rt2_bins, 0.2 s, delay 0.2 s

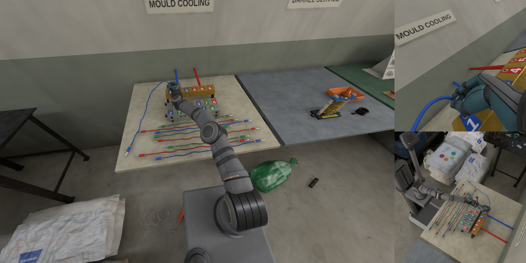R 808 208 150, 74 65 -16, 66 -75 0, 3, tips 15 31 104, 21 46 106, 6 48 104. Base. Head -9 52. Camera 13 146 635, 62 -9 -78, -15 -99 0

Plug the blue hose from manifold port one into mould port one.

0 112 124 140 128 128 128 184 128 129 128 128 126 128 128 127 129 128 128 128 128 128
